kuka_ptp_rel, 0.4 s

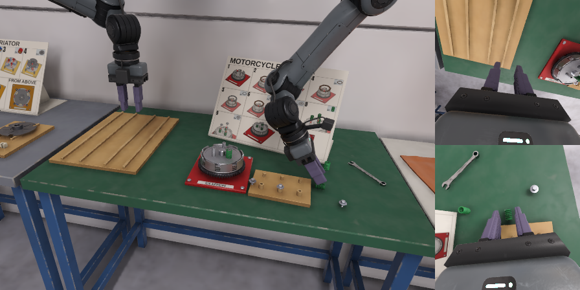R joints 32 25 -115 69 -62 -56 65, 161 -332 43, 0 -59 -81, -100 1 0, 32. L joints 7 51 -65 115 -53 -57 -54, 181 211 177, 0 0 -100, 8 -100 0, 32. Torso joints 756. Base. Camera -579 -187 488, 87 17 -46, 20 -98 3

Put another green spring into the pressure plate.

R: PTP_REL {A1 -1.05, A2 -2.10, A3 -1.36, A4 -5.11, A5 4.60, A6 2.03, A7 -3.65}
R: GRIP(21.4)
